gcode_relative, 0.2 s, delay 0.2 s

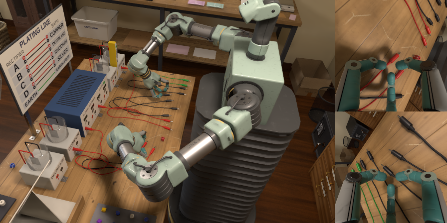R 401 -234 866, -55 -19 -81, 77 27 -58, 23, tips 0 -19 133, 17 10 133, -17 10 133. L 414 157 866, -18 -56 -81, -24 -77 59, 23, tips 0 19 132, 17 -10 133, -17 -10 132. Base. Camera 194 903 1829, 11 -71 -69, -98 -20 6

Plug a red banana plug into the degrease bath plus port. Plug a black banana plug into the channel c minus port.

T1 G91 G1 X-2.3 Y-1.0 Z-3.9 A0.0 B0.0 C0.0 S13.2
T1 M100 (thumb) 0.0 2.6 0.0
T1 M100 (index) -2.0 -1.0 0.0
T1 M100 (middle) 1.9 -0.9 0.1
T2 G91 G1 X-0.5 Y-2.6 Z-3.7 A0.0 B0.0 C0.0 S13.3
T2 M100 (thumb) 0.0 -2.5 0.0
T2 M100 (index) -2.0 1.5 0.0
T2 M100 (middle) 2.0 1.0 0.0
